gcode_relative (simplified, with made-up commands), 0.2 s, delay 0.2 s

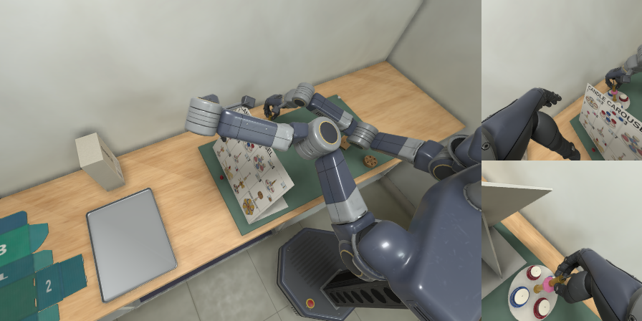R 678 -34 159, -1 1 -100, 100 2 -1, 9, tips 14 35 124, 24 59 125, 7 58 125, -10 42 56, -22 41 52. L 601 290 418, 2 -23 -97, -93 35 -10, 96, tips 15 12 123, 21 -106 124, 4 -106 125, -13 -107 122, -28 -104 102. Base. Camera 198 537 981, 39 -33 -86, -60 -80 4

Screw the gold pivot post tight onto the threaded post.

T1 G91 G1 X0.1 Y0.3 Z0.6 A0.0 B-0.2 C-18.8 S0.0
T2 G91 G1 X0.1 Y0.4 Z-0.1
